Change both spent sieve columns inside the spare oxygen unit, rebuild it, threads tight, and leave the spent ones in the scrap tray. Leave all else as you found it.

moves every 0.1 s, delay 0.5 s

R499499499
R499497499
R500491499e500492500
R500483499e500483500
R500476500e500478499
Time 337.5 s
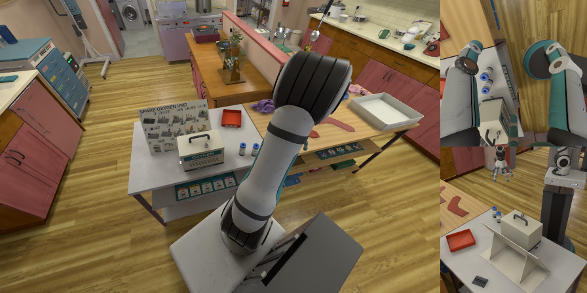C550 R584653389500600500421500438158t500410647i585472647m553573647r447573647l415472647e537537316

R499474499e499478498
R499475499e499479499
R499479499e500480500
R499481500e500480501
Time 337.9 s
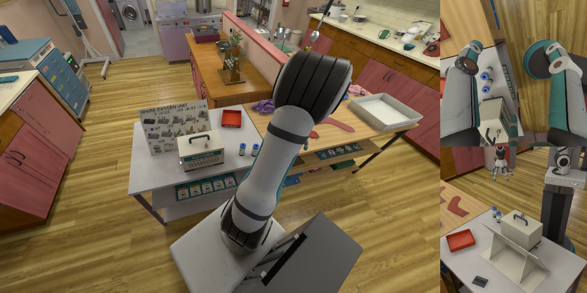C550 R584652389500600500421500438158t500410647i585472647m553573647r447573647l415472647e537538315

R500480500e500480501
R500480499e500480500
R499483499e501481501
R499490499e502486502
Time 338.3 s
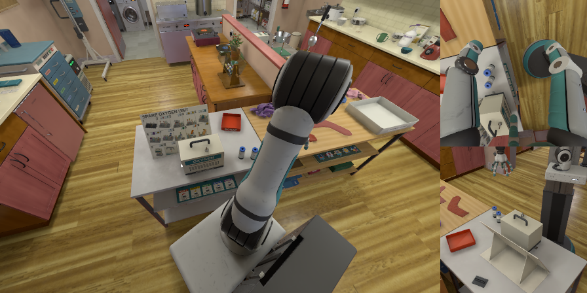C550 R584651389500600500421500438158t500410647i585472647m553573647r447573647l415472647e536538315

hold
hold
hold
hold
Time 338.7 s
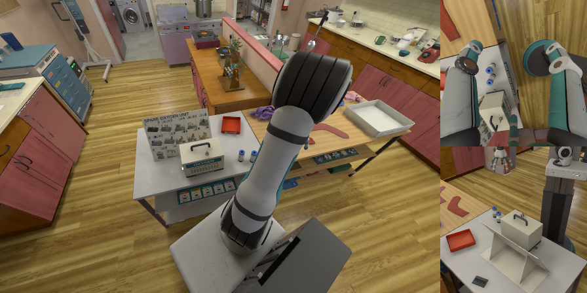C550 R584651389500600500421500438158t500410647i585472647m553573647r447573647l415472647e536538315

hold
B502496498
B507487494
B515475489
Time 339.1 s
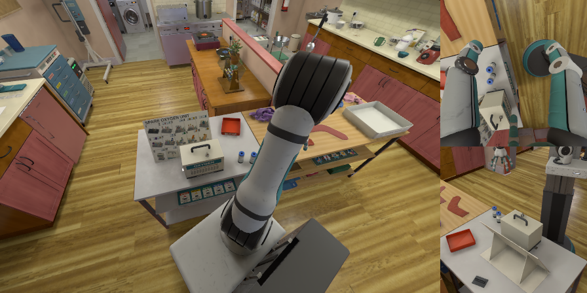C550 R584653389500600500421500438158t500410647i585472647m553573647r447573647l415472647e537537316

B522464485
B526455481
B528449478
B529448477
B528450479
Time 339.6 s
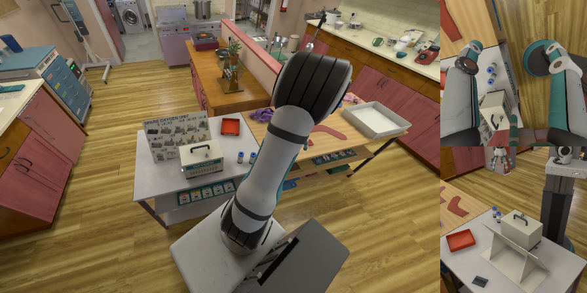C550 R584652389500600500421500438158t500410647i585472647m553573647r447573647l415472647e538537317

B526456481
B521464484
B515474488
B508486494
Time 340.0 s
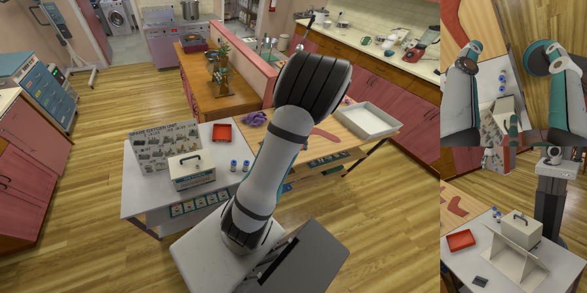C550 R584653389500600500421500438158t500410647i585472647m553573647r447573647l415472647e537537316

hold
hold
hold
hold
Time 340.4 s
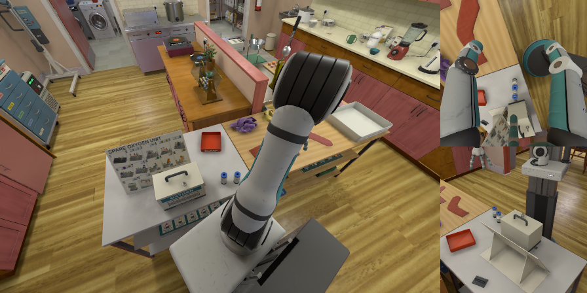C550 R583653388500600500421500438158t500410647i585472647m553573647r447573647l415472647e536537314

hold
hold
hold
hold
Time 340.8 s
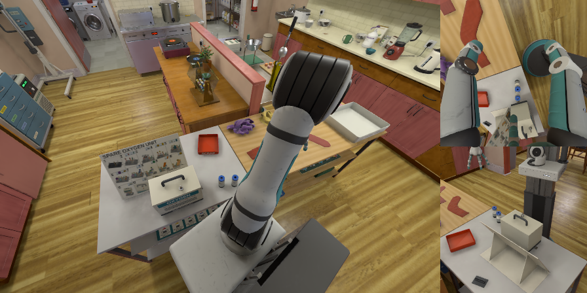C550 R583652388500600500421500438158t500410647i585472647m553573647r447573647l415472647e536537315

R493499497t500502500i498501500m499499500r501499500l502501500
R485499495500502500500t500505500i495502500m497496500r503496500l505502500
R474502493500506500500t500508500i492502500m495493500r505493500l508502500
R467505490500510500500t500510500i491503500m494492500r506492500l509503500
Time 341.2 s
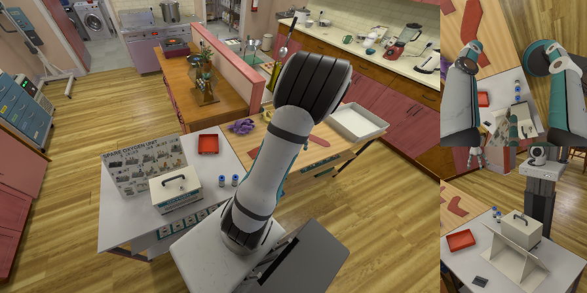C550 R584653389500600500421500438158t500410647i585472647m553573647r447573647l415472647e537537315

R466505489500514500500t500509500i491503500m494492500r506492500l509503500
R468505490500517500500t500507500i491503500m494492500r506492500l509503500
R469506491500518500500t500506500i490503500m494492500r506492500l510503500
R470506492500519500500t500506500i490503500m494491500r506491500l510503500
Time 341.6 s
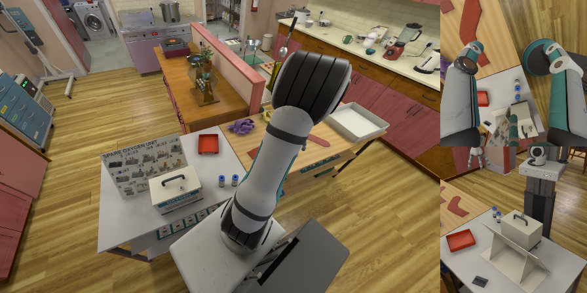C550 R581653388500600500421500439158t500413647i583473647m551571647r449571647l417473647e535536314

R471506492500519501500t500506500i490503500m494491500r506491500l510503500
R471506492500518501500t500507500i490503500m494491500r506491500l510504500
R471507491500518500500t500508500i490504500m493491500r507491500l510504500
R471507491500518500500t500508500i489504500m493491500r507491500l511504500
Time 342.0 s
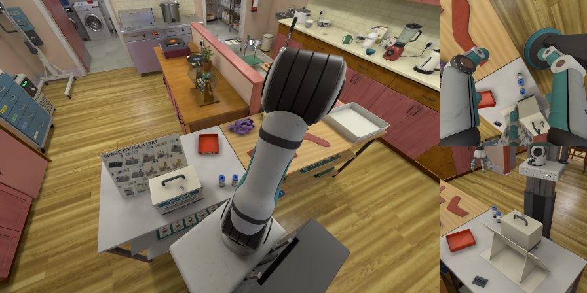C550 R567655384500600500410500456134t500425647i571477647m544560647r456560647l429477647e530534310

R471506491500518501500t500508500i489504500m493491500r507491500l511503500
R471507491500518501500t500508500i489503500m493491500r507491500l511503500
R471507492500518500500t500509500i489503500m493491500r507491500l511503500
R471507492500518500500t500509500i489504500m493490500r507490500l511504500
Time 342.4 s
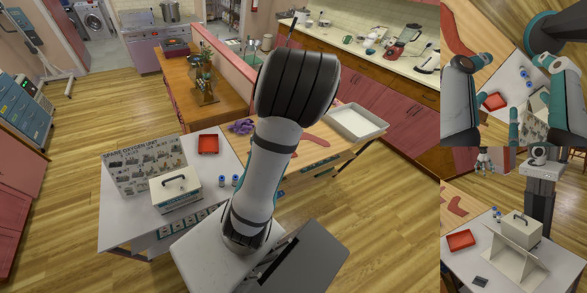C550 R554658381500600500401500483111t500433647i559481647m536550647r464550647l441481647e525532307

R472507492500519500500t500510500i489504500m493490500r507490500l511504500
R472506491500519501500t500511500i489504500m493490500r507490500l511504500
R471507491500518501500t500511499i489503499m493491499r507491499l511504499
R471507492500518500500t500511499i494502499m496495499r504495499l506502499
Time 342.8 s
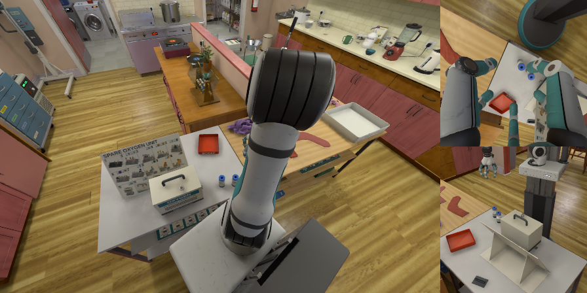C550 R541661377500600500401500511086t500443647i546485647m528539647r472539647l454485647e522531304

R472507492500518500500t500511500i494502500m497495500r503495500l506502500
R472507492501518501500t500511500m498497500r502497500l504501500
R472507491500519501500t500503500i498501499l502500499
R472507491500519501500t500508497i486504494m492489494r508489494l514504494
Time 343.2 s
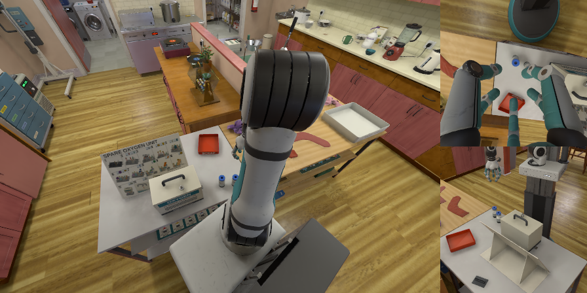C550 R528665373500600500408500539059t500456647i533489647m520527647r480527647l467489647e519531302

R471508492500518501500t500501500i499500500m500499500r500499500l501500500
R471508492500518501500t500503501
R472507492500518500500t500504499i496501499m498497499r502497499l503501499
R472507492500519500500t500512494i484505491m490486491r510486491l516505491
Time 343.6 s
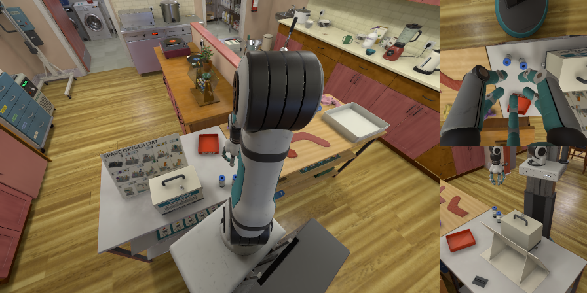C550 R516668370501600500422500562038t500470647i525492647m515521647r485521647l475492647e517530301

R472507492500519501500t500500501i503499501m502503501r498503501l497499501
R472508492500518501500t500496503
R473508491500518501500
R472507491500518501500
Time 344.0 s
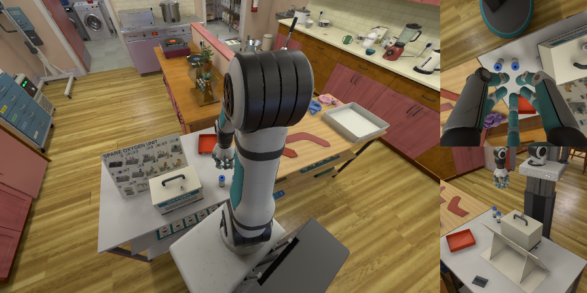C550 R503672366500600500442500582030t500474646i521493646m513517646r487517646l479493645e514531302

R472507492500519501500
R472508492500519501500
R473508492500518500500
R473508492500518500500
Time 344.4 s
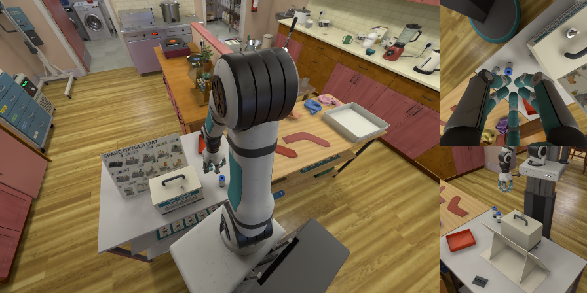C550 R490675363501600500467500595025t500477646i519494645m512516645r488516645l481494645e510531305

R472508492500518501500
R472508492500518501500
R473508492500518501500
R472508491500518501500
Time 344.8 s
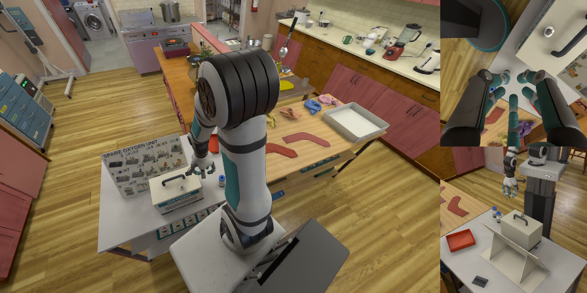C550 R477679359500600500495500600033t500475647i523492647m515520647r485520647l477492646e505533308

R469509491500516501500
R469511491500513501500
R475510493500508501500
R485507495500507501500
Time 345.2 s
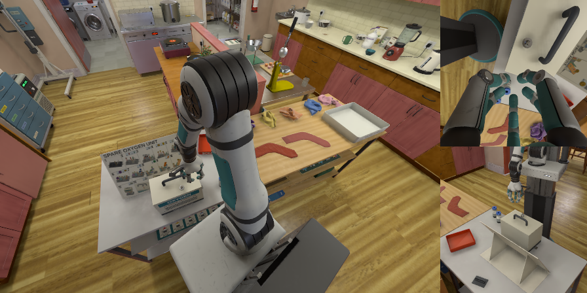C550 R465683356501600500523500597033t500475647i523492647m515520647r485520647l477492646e498535311

R495503497500522500500
R500500499500541500500
R501499500500550501500
R502499500500551501500
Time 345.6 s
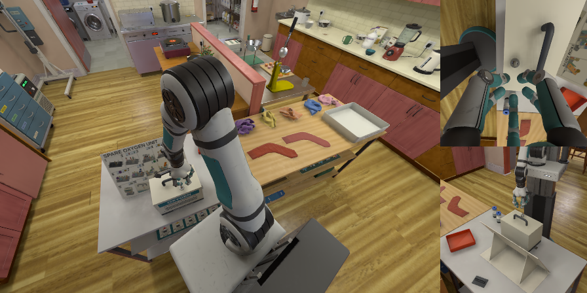C550 R451687352501600500545500589033t500475647i523492647m515520647r485520647l477492646e489539313

R502499500500551500500
R501499500500552500500
R501499500500552500500
R502499500501548500500
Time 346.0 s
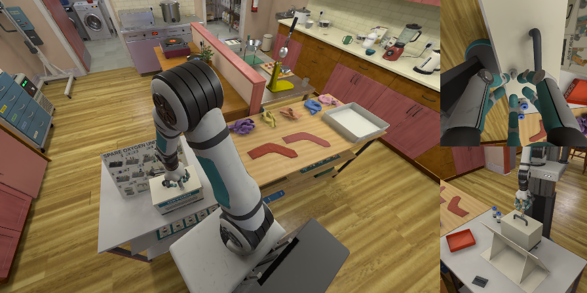C550 R446689351501600500573499568033t500475647i523492647m515520647r485520647l477492646e486540314

R502499499501532500500
R502499499500515500500
hold
hold
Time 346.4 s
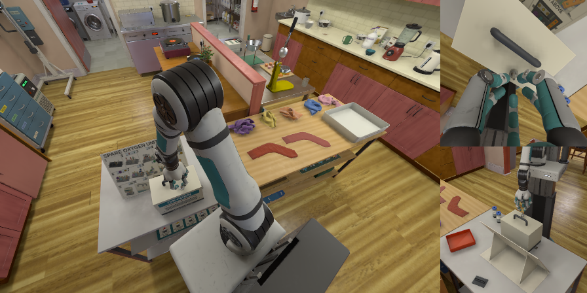C550 R446689351500600500600500497033t500475647i523492647m515520647r485520647l477492646e486540314

hold
hold
hold
R503499499
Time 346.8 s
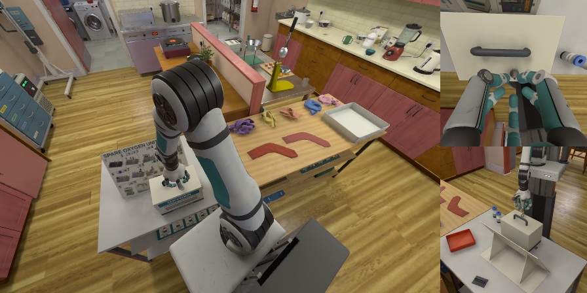C550 R446689351501600500586500449033t500475647i523492647m515520647r485520647l477492646e486540314

hold
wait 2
R502505500
R503514500
R503524500
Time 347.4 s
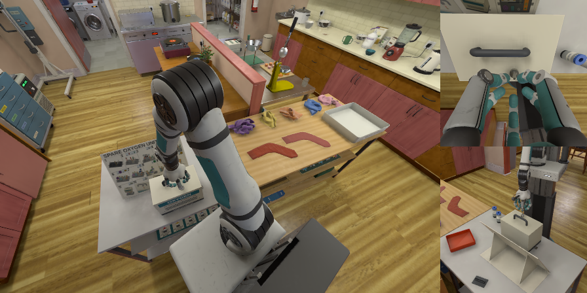C550 R447689351501600500586499449033t500475647i523492647m515520647r485520647l477492646e486540314

R503531500
R503527500
R503518500t500502500i499501500m499499500r501499500l501501500
R502510499t500506500i495502500m497496500r503496500l504502500
